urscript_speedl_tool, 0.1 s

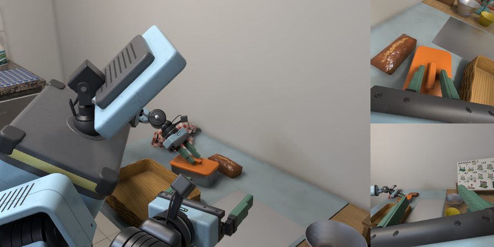R 54 383 552, 54 7 84, 84 -6 -53, 110. L 37 720 1268, 68 61 -41, -51 0 -86, 34. Base. Camera 809, 0 41 91, 100 0 0

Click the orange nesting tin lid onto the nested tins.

speedl(in_tool([0.000, 0.000, 0.000, 0.00, 0.00, 0.00]), a=5) # right
rq_move(0) # right
speedl(in_tool([0.058, 0.000, -0.076, 0.00, -0.11, 0.00]), a=5) # left
rq_move(176) # left
set_base([0.000, 0.000, 0.00])
